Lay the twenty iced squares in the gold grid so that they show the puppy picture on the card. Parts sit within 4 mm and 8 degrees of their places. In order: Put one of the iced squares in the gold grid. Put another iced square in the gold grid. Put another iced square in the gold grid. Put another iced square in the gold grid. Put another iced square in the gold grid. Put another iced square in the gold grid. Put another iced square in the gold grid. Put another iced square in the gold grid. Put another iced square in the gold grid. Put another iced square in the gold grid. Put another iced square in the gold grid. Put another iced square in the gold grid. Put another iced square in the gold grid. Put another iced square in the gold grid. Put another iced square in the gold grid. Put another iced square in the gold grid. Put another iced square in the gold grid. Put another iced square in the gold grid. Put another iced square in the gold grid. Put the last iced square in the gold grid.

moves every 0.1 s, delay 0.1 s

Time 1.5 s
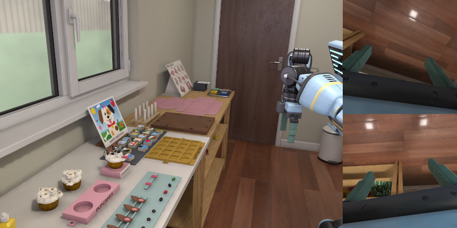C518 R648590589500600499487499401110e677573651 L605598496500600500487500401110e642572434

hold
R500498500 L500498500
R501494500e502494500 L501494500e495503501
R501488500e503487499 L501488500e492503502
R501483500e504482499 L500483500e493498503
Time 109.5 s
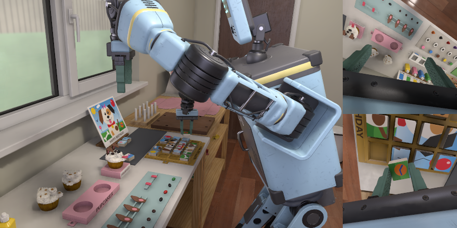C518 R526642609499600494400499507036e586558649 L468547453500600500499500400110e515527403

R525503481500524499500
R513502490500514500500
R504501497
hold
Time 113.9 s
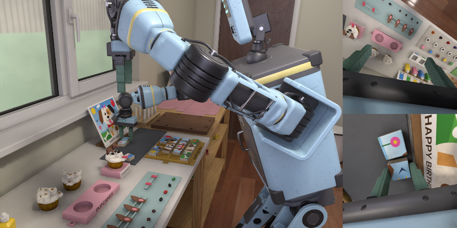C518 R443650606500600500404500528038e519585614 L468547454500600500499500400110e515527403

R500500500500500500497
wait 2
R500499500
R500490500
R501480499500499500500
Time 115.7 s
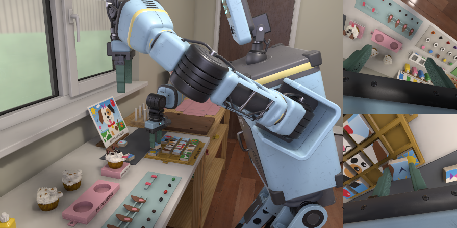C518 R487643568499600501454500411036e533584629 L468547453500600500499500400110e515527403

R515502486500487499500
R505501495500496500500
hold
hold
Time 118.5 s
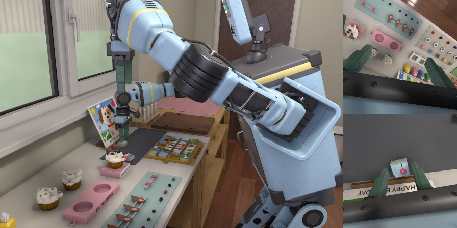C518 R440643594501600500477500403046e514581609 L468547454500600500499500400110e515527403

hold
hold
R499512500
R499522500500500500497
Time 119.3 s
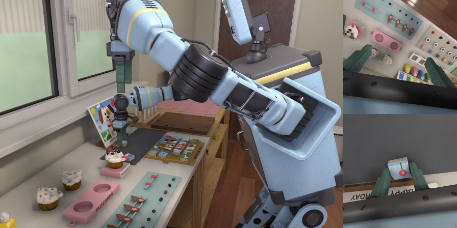C518 R439650594500600500476500403040e514584608 L468547454500600500499500400110e515527403

hold
R500500500500500500497
hold
R500498500
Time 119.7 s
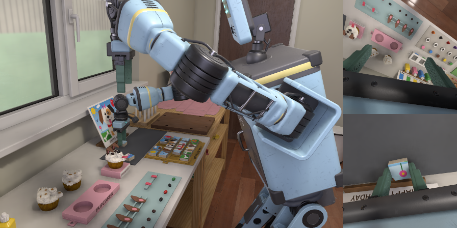C518 R439650594500600500476500403036e514584607 L468547454500600500499500400110e515527403

R500489500
R502480499
R510480494e508490516
R521486488e514493522
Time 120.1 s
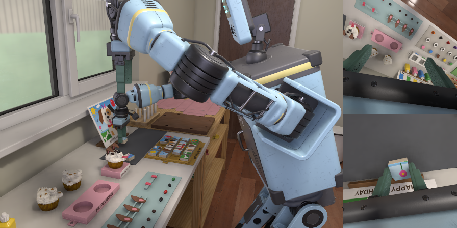C518 R440645594500600500476500403036e515582609 L468547453500600500499500400110e515527403

R535494481500501500500e521498527
R543498475
R549501472499502500500
R550500471499502500500
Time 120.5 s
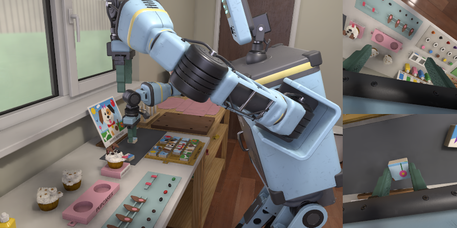C518 R459642584499600500475500403036e525581623 L468547454500600500499500400110e515527403

R551500471
R551500471499502499500
R550500471e513500510
R550500471500502500500e510500507
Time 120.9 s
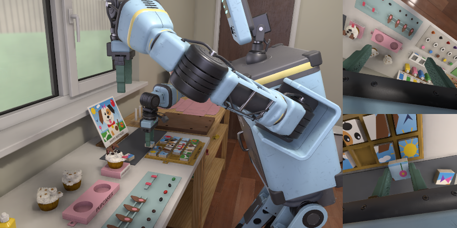C518 R481642572500600500472500404036e532582629 L468547454500600500499500400110e515527403

R550501471500502500500e508503504
R547503473e505506502
R538503478499501499500
R528503484
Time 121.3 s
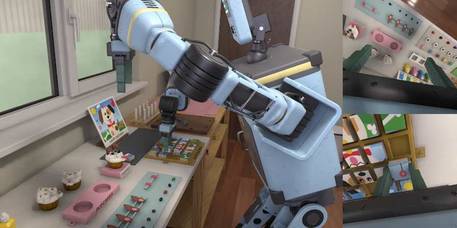C518 R501643561499600500470500405036e535584630 L468548453500600500499500400110e515527403

R514501491
R505501496
hold
hold
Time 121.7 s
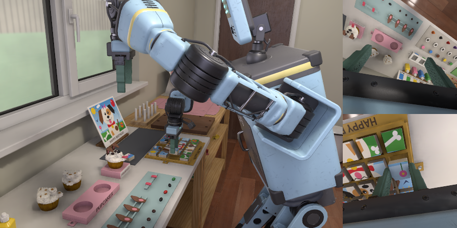C518 R505644559500600500470500405036e535585630 L468547454500600500499500400110e515527403

R500509501
R500516500
R500516500
R500511500
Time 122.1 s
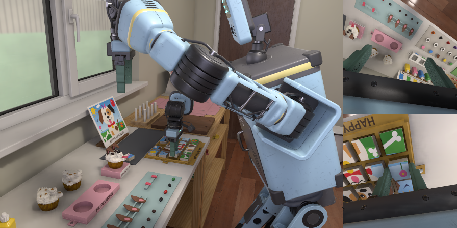C518 R505649559500600500470500405036e535587629 L468547454500600500499500400110e515527403

R500507500
R500503500500500500504
hold
R500499500
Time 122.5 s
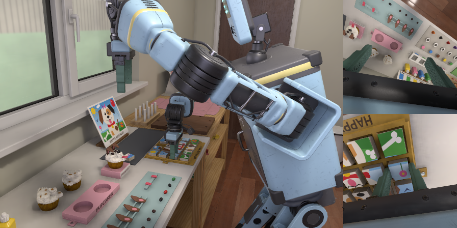C518 R505650559500600500470500405040e536588629 L468547454500600500499500400110e515527403

R500491500
R498482500500499500500
R487481499500491500500
R473486499500480500506
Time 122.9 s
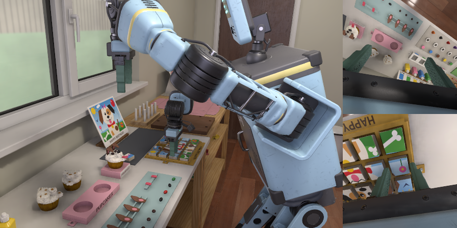C518 R503645559500600500475500403040e534586629 L468547454500600500499500400110e515527403

R457493498500469500500
R447498497501461500500e474492481
R443500496501457500500
R441500496500456500500
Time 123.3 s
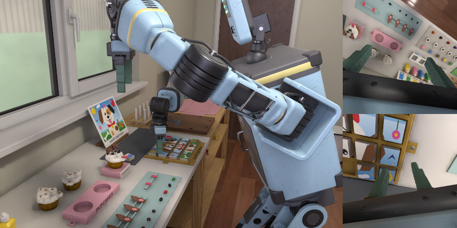C518 R485643558500600500521500402046e527583624 L468547454500600500499500400110e515527403

R443502497500457500500
R444502498500458500500
R454503498500465500500
R464503498501473501500
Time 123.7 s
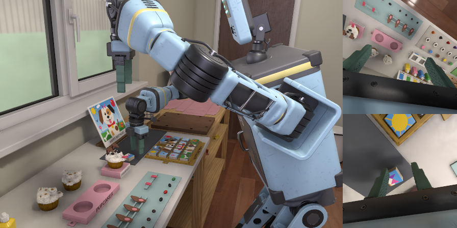C518 R460643556501600500575499433046e516582611 L468547454500600500499500400110e515527403

R480502499501484501500
R493500500500494501500
R499500500
hold
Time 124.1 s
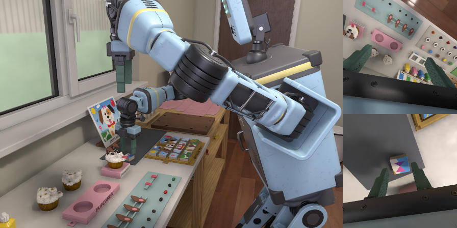C518 R453644555500600500586500449046e511581604 L468547454500600500499500400110e515527403

hold
hold
R501511500
R501520500500500500497e500506497
R500517499
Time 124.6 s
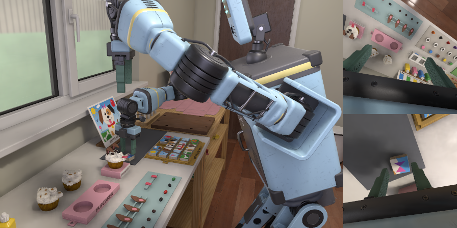C518 R453647555500600500586500449046e512583603 L468547454500600500499500400110e515527403

R500507500500500500497
hold
R500500500500500500497
hold
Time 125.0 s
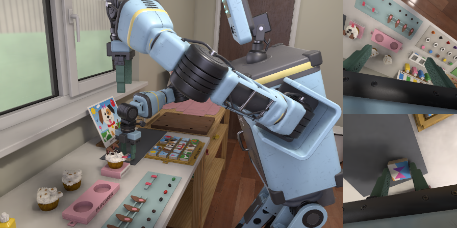C518 R453650555500600500586500449040e512583603 L468547453500600500499500400110e515527403

R500500500500500500497
hold
R500498500
R500489500
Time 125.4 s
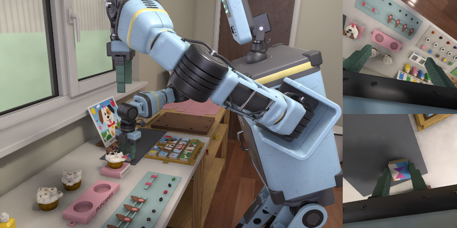C518 R453650555500600500586500449036e512583603 L468547454500600500499500400110e515527403

R500480501500502500500
R504481504500510500500
R509487509500521500500
R515493514500533500500
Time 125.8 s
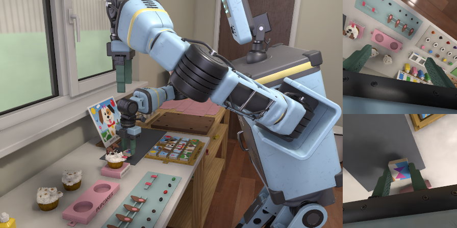C518 R454643556500600500580500441036e513581607 L468547453500600500499500400110e515527403

R519498518500542500500e515499523
R520501520500546500500e517500524
R520500520500548500500e519501523
R521499520500549500500e520502522
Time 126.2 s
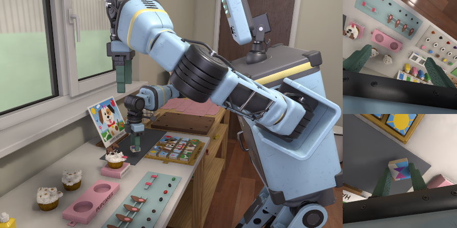C518 R462642564500600500530500405036e520581617 L468547454500600500499500400110e515527403

R521500521500550501500e521501522
R521501521500549500500e521501520
R521500520499549500500e522500519
R521500520499549500500e523500519
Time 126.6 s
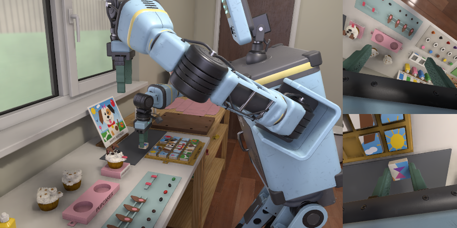C518 R470642572500600500466500406036e526581624 L468547454500600500499500400110e515527403

R522501520500549500500e523499518
R521500520500549500500
R521499521500550500500
R521501521500548500500
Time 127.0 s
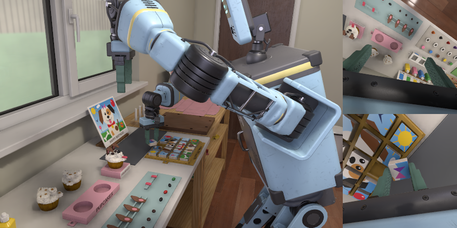C518 R480642582500600500408500462036e539581634 L468547454500600500499500400110e515527403

R519502519500545500500
R516503515500537500500
R512503511500528500500
R506502506500515500500e506495504
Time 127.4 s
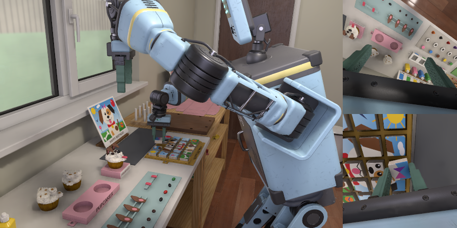C518 R488643590500600500402500522036e547580639 L468547454500600500499500400110e515527403

hold
hold
hold
R499508499
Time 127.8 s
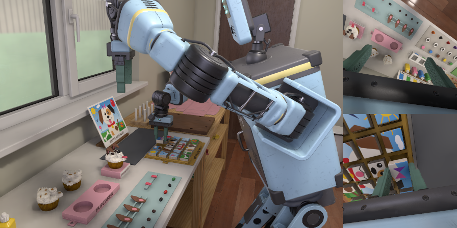C518 R489643591500600500405500530036e548579639 L468547453500600500499500400110e515527403

R499516499
R500516499
R501511500
R501506500
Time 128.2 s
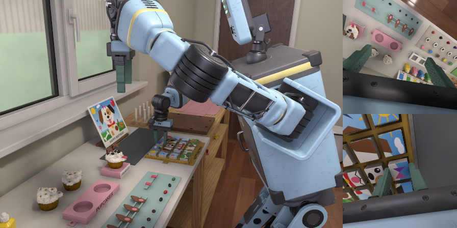C518 R488649591500600500405500530036e547581638 L468547454500600500499500400110e515527403

R500503500500500500504
hold
R500499500
R500491500
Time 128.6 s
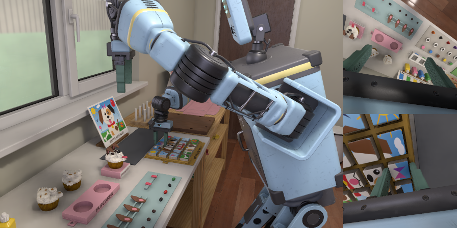C518 R489650591500600500405500530040e547582638 L468547454500600500499500400110e515527403

R499481500
R498474496500497500500
R496472491500494500540
R492470484500490500540
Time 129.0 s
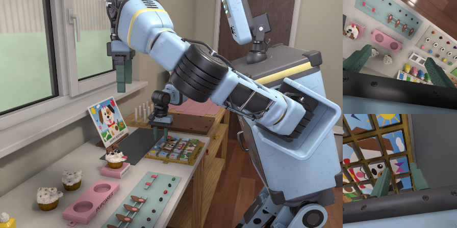C518 R488640589500600500403500526050e546579638 L468547454500600500499500400110e515527403

R489470478500487500540
R487470472500485500500
R485471469500484500500e470494483
R483472465500483500500
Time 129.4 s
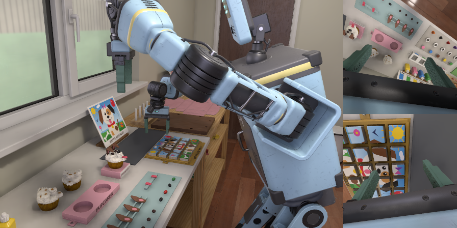C518 R483627577500600500400500504090e536577633 L468547454500600500499500400110e515527403

R483473464500482499500
R486479469500485499500
R489485478500490500500
R494493489500495501500
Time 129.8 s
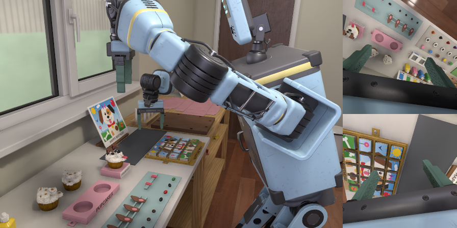C518 R477617564500600500402500482090e524575623 L468547453500600500499500400110e515527403

hold
R501500500500500500500
hold
R500500500
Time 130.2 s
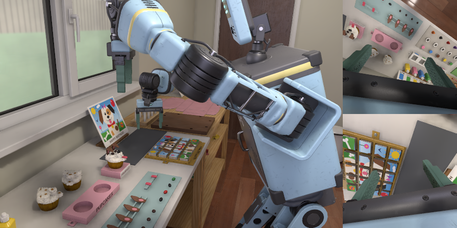C518 R477617563500600500402500481090e523575623 L468547454500600500499500400110e515527403

hold
hold
hold
hold
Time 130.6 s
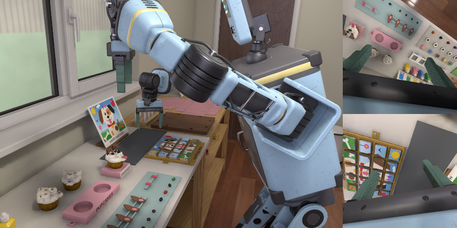C518 R477617563500600500402500481090e524575623 L468547454500600500499500400110e515527403

hold
hold
